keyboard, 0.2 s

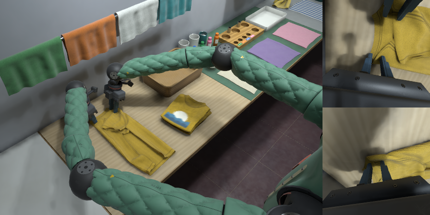R -226 1009 976, -13 96 -23, 72 -6 -69, 24. L -318 1009 904, 17 98 8, 70 -7 -71, 23. Base. Camera 1027, 1 71 70, 100 -2 0

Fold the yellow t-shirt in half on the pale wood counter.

R> d1 f3 s2 x3 L> d1 f1 x4
